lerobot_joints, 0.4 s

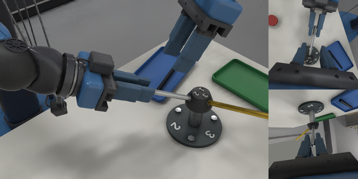R joints -12 27 47 71 -48 -93, 653 69 134, 41 81 -42, -90 43 -4, 17. L joints 0 56 24 23 -90 62, 676 125 195, -15 -40 -91, -90 44 -4, 40. Torso joints 845. Camera 929 -185 498, -55 46 -70, 64 77 0
{"right_j1.pos": -12.2, "right_j2.pos": 27.1, "right_j3.pos": 46.6, "right_j4.pos": 70.8, "right_j5.pos": -48.3, "right_j6.pos": -92.6, "right_grip.pos": 19, "left_j1.pos": -0.2, "left_j2.pos": 56.1, "left_j3.pos": 24.2, "left_j4.pos": 23.4, "left_j5.pos": -89.5, "left_j6.pos": 61.6, "left_grip.pos": 43, "t1.pos": 845.0}

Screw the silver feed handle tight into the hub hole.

{"right_j1.pos": -12.2, "right_j2.pos": 27.0, "right_j3.pos": 46.8, "right_j4.pos": 70.9, "right_j5.pos": -48.2, "right_j6.pos": -109.0, "right_grip.pos": 13, "left_j1.pos": -0.2, "left_j2.pos": 56.1, "left_j3.pos": 24.1, "left_j4.pos": 23.4, "left_j5.pos": -89.5, "left_j6.pos": 61.6, "left_grip.pos": 43, "t1.pos": 845.0}
